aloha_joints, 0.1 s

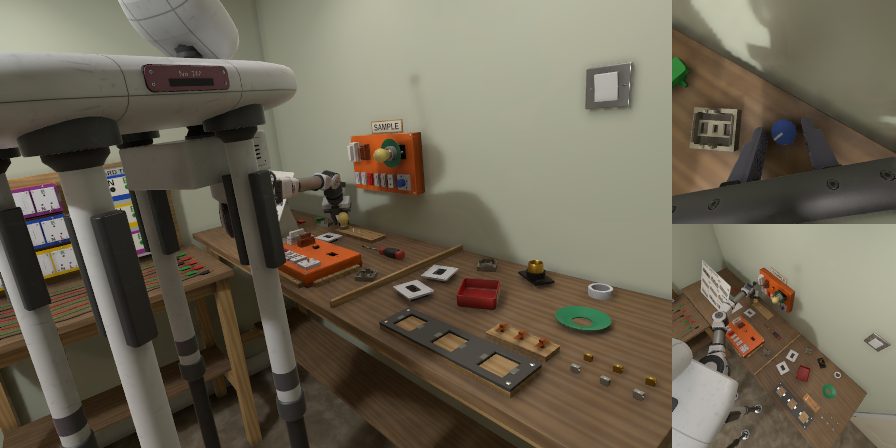R joints -40 87 96 45 101 59 151, 995 248 20, 44 16 -88, 35 -94 0, 41. Torso joints 645. Base. Camera -395 -673 465, 80 54 -26, 53 -84 -13
[-0.703, 1.524, 1.676, 0.784, 1.764, 1.026, 2.631, 0.37, 0.645, 0.000, 0.000, 0.000]

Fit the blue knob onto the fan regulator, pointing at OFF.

[-0.703, 1.524, 1.676, 0.784, 1.764, 1.026, 2.631, 0.12, 0.645, 0.000, 0.000, 0.000]
